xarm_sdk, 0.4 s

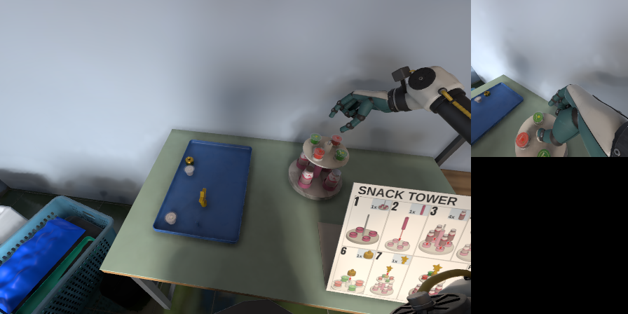R 501 -512 249, 11 57 -82, 98 -18 1, 34, tips 15 13 124, 15 80 125, 6 43 74, -10 40 66, -22 39 60. Base. Head -20 43. Camera 107 -35 655, 64 -25 -73, -34 -94 2
arm.set_servo_cartesian([501.0, -512.4, 248.6, 179.6, -35.4, 79.6])
arm.set_gripper_position(298)
arm.move_thumb(14.9, 13.2, 124.4)
arm.move_index(15.1, 80.4, 125.4)
arm.move_middle(6.1, 43.3, 74.1)
arm.move_ring(-10.0, 40.4, 66.3)
arm.move_little(-21.7, 39.0, 59.5)
base.move(0.0, 0.0, 0.0)
head.move(-20.2, 43.1)

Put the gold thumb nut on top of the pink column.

arm.set_servo_cartesian([502.0, -502.5, 266.3, 180.2, -35.1, 79.2])
arm.move_thumb(14.7, 13.3, 124.4)
arm.move_index(15.1, 80.8, 125.4)
arm.move_middle(6.2, 43.6, 73.5)
arm.move_ring(-10.1, 40.6, 66.3)
arm.move_little(-21.4, 39.0, 59.5)
